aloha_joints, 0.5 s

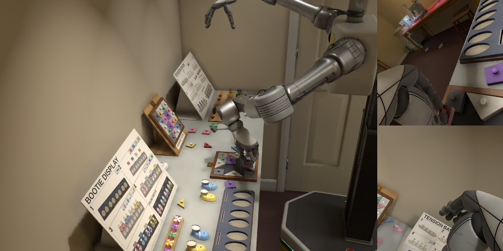R joints 103 43 -55 88 -109 98 -117, 625 -12 518, 5 0 -100, 100 0 5, 104, tips 9 -10 133, 25 112 135, 7 113 135, -11 113 131. L joints 52 69 -78 119 92 -103 -155, 409 390 47, -11 -6 -99, 82 -57 -6, 0, tips 18 -39 122, 19 -63 124, 7 -47 75, -11 -45 66. Torso joints 769. Camera 195 1583 880, 32 -82 -47, -94 -33 -6
[0.905, 1.207, -1.359, 2.072, 1.603, -1.791, -2.698, 0.00, 0.018, -0.039, 0.122, 0.019, -0.063, 0.124, 0.007, -0.047, 0.075, -0.011, -0.045, 0.066, 1.794, 0.746, -0.965, 1.541, -1.911, 1.712, -2.035, 1.00, 0.009, -0.010, 0.133, 0.025, 0.112, 0.135, 0.007, 0.113, 0.135, -0.011, 0.113, 0.131, 0.769]

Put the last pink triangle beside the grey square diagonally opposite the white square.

[0.898, 1.188, -1.373, 2.071, 1.569, -1.790, -2.711, 0.01, 0.018, -0.042, 0.121, 0.019, -0.060, 0.123, 0.007, -0.047, 0.075, -0.011, -0.045, 0.066, 1.794, 0.746, -0.965, 1.541, -1.910, 1.712, -2.036, 1.00, 0.009, -0.010, 0.133, 0.025, 0.112, 0.135, 0.007, 0.113, 0.135, -0.011, 0.113, 0.131, 0.768]
